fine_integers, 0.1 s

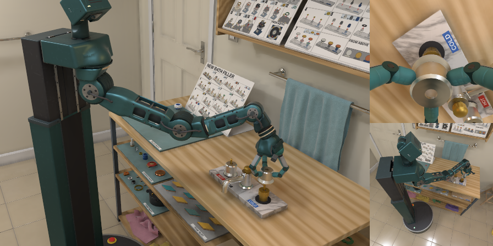R 692 180 135, 0 0 -100, -100 5 0, 42, tips 0 -30 137, 25 15 136, -25 14 136. Base. Camera 1005 -1016 899, -43 79 -42, 87 48 1
69195,17982,13512,21693,-22703,49,4180,0,-2988,13699,2519,1454,13600,-2479,1431,13621,0,0,0

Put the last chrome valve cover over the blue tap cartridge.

69106,18015,12900,21701,-22701,56,2691,0,-2133,13274,1419,655,13100,-1379,631,13121,-1,-2,2
